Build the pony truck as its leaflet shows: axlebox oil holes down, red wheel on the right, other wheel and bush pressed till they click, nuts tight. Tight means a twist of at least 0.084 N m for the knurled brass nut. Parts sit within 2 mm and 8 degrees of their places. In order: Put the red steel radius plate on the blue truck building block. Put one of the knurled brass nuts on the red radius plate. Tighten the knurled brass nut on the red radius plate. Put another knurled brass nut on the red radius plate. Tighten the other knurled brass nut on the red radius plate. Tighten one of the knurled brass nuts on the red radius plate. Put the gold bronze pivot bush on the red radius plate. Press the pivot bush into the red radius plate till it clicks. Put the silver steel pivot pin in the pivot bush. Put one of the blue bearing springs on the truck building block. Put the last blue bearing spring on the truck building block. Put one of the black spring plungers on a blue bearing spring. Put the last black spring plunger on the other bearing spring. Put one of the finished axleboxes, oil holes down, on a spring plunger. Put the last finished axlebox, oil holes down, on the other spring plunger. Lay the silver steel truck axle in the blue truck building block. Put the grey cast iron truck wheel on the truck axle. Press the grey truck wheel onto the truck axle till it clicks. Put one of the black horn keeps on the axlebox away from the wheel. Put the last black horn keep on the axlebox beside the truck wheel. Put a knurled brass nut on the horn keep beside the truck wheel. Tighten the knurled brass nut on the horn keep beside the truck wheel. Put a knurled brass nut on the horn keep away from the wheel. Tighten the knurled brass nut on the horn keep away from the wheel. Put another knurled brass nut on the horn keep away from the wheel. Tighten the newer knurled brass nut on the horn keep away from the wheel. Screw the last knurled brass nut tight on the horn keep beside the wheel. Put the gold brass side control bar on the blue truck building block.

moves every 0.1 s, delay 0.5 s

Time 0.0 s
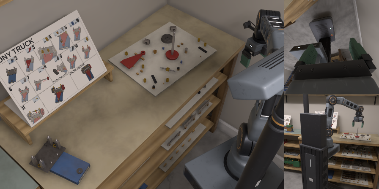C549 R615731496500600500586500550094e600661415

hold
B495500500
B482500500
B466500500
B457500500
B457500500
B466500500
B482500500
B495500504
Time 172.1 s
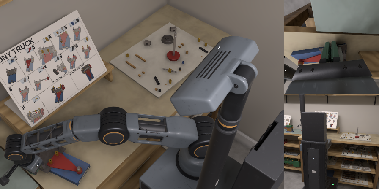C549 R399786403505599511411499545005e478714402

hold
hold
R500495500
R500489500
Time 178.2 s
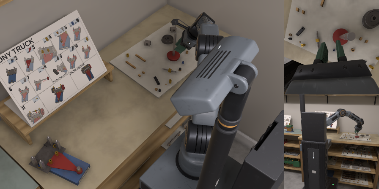C549 R546768556449585511520500598026e561694473

R503504499
R505525498
R506543498
R506549498
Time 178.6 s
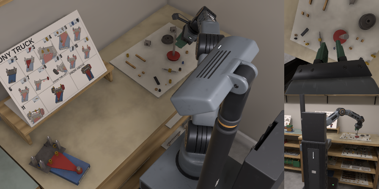C549 R546759556449585511520499598026e560692471

R504546498
R503537499
R502525499
R501515499
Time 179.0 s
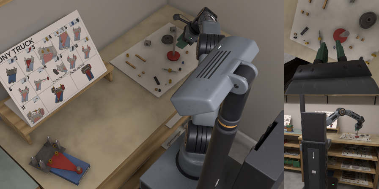C549 R547763556449585511520500598026e561692471

hold
hold
R500500500
hold
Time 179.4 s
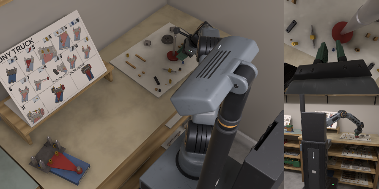C549 R549781555449585511520500598026e562699475

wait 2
R500502500
R500504500
R500507500
R500508500
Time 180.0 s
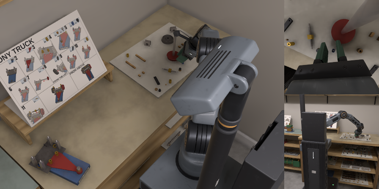C549 R549784555449585511520499598026e563700476

R500507500
R500504501
hold
hold
R500500500500500500497
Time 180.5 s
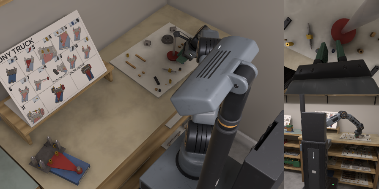C549 R549785555449585511520499598026e563701476

R500500500500500500496
hold
R500500500500500500497
hold
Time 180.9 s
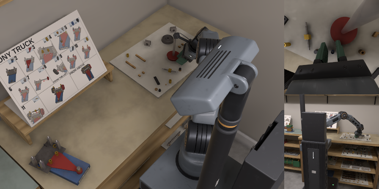C549 R549787555449585511520500598026e563702477

R500500500500500500497
hold
R500500499500500500497
hold
R500500500500500500497
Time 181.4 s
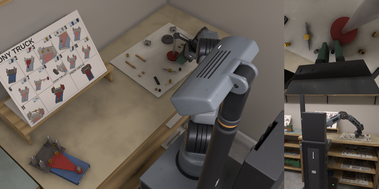C549 R549787555449585511520500598019e563702477

hold
R500500500500500500497
hold
hold
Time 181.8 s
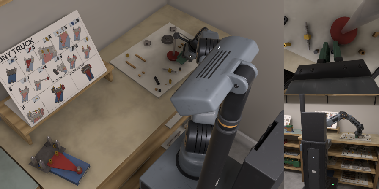C549 R549787555449585511520500598013e563702477

hold
hold
R499497500
R499493500
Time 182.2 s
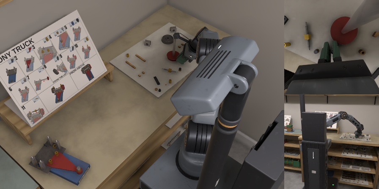C549 R549787555449585511520500598009e563702477

R497486497
R492481493499501500500
R482479484497504499500
R471481474495507498500
R461484465492512497500
R455488460489516497500
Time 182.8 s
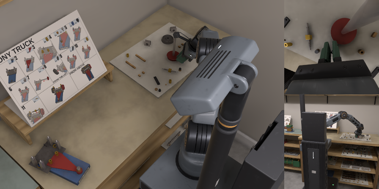C549 R549785555449585511520499598009e563701477

R452491457487518496500
R451493456487519496500
R451494456488520496500
R451495456488520496500
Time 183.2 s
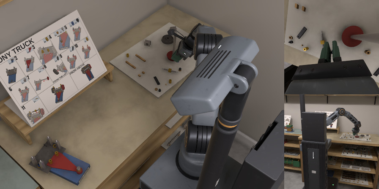C549 R540777547452587510527504596009e559692471

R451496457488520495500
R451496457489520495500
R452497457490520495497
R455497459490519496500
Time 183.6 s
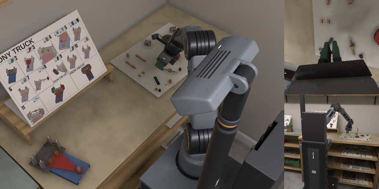C549 R522774531458590507550516585009e548679459

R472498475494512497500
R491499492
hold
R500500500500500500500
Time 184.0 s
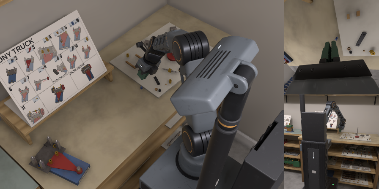C549 R498772511467594504576524561005e539672448

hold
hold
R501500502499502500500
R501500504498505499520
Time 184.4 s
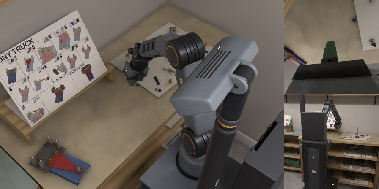C549 R489771502471596502584525547000e534670443

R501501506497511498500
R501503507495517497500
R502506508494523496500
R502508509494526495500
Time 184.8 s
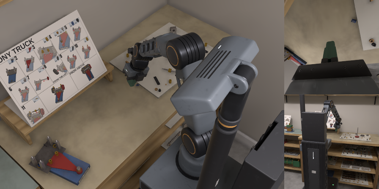C549 R489771502471596502584525547000e534670442

R502508509494527495500
R502509508494527495500
R502509508494528495500
R502509508495528495500
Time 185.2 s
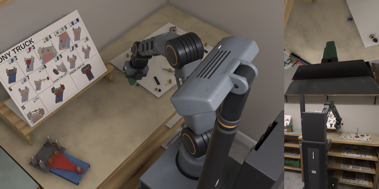C549 R489772504474597501593524529001e533671444

R502509508496528495500
R501509507497528495500
R501510507497528495500
R501510508497529496500
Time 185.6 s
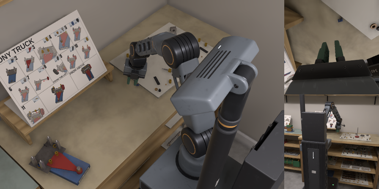C549 R490776508482598501598518489020e531674448

R502510508498529496500
R502509507498528495500
R501510507499525495500
R500510507499522496500
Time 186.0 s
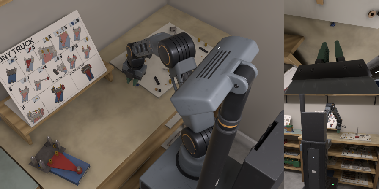C549 R491779511488599501588511454020e529678451

R500509506500515498500
R500506504500508499500
R500503502500504499500
R500501501
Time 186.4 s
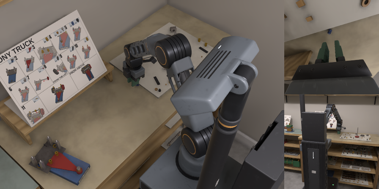C549 R491784514496600501559503419020e526681455

hold
hold
hold
R500502500
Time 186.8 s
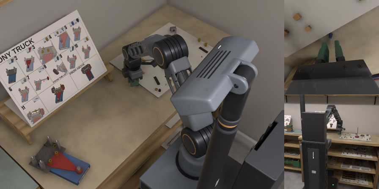C549 R491787517500600500542501409020e524685458

R501505500
R502509499
R502511499500499500500
R501510499
R500509500
R500507500
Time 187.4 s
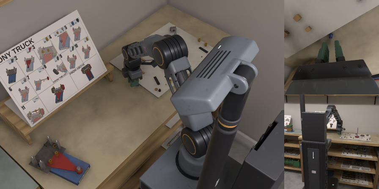C549 R491787517500600500541500409020e524685458

R500505500
R500502500
hold
R500500500500500500497
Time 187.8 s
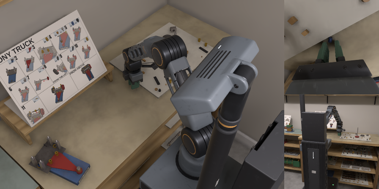C549 R492792516500600500542500409020e523687459

hold
R500500500500500500496
hold
R500500500500500500497
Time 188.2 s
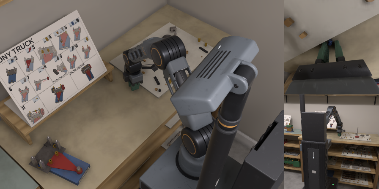C549 R492794516500600500542500409020e523688460

hold
R500500500500500500497
hold
R500500500500500500497
hold
